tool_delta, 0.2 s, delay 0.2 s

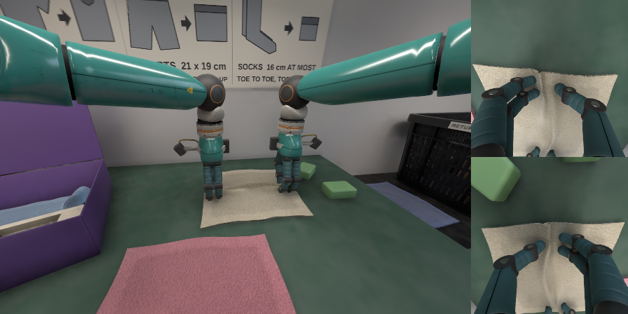R 131 251 386, -1 100 -1, 11 -1 -99, 19, tips 0 -15 146, 12 23 146, -12 21 147. L -57 250 360, 0 100 1, -14 -1 99, 25, tips 0 17 146, 12 -28 146, -12 -23 147. Base. Head 0 24. Camera 270, 0 41 91, 100 0 0

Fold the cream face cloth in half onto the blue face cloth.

R501499506500500500481t500508500i500493501m500498500 L501501505500500500490t500490499i500500500m500502499 B500500500
